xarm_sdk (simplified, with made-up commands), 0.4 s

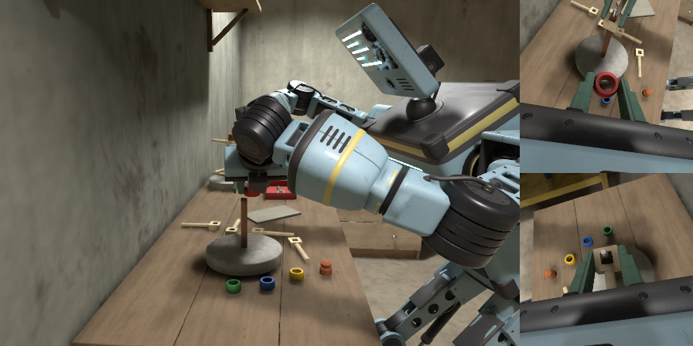R 577 -35 969, 24 73 -64, 95 -31 1, 32. L 587 147 1021, -5 -76 -65, -100 6 0, 33. Base. Camera 705 884 1225, -17 -96 -23, -98 18 0
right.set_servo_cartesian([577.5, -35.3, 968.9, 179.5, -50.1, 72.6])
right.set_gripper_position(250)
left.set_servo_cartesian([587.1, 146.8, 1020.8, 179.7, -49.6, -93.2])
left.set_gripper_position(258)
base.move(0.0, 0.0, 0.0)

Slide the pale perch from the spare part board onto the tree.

right.set_servo_cartesian([578.0, -35.2, 888.7, 179.8, -49.8, 72.3])
right.set_gripper_position(178)
left.set_servo_cartesian([587.6, 146.8, 1020.6, 179.6, -49.7, -93.2])
left.set_gripper_position(199)
base.move(0.1, 0.0, 0.0)
